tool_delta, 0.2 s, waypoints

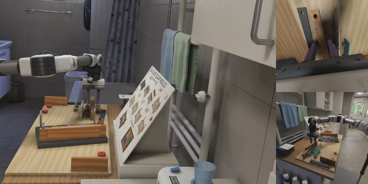R -201 468 1549, 0 100 0, -99 0 -16, 36. Camera 552, 2 25 97, 100 -7 0

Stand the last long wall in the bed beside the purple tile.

R501500535500500500500
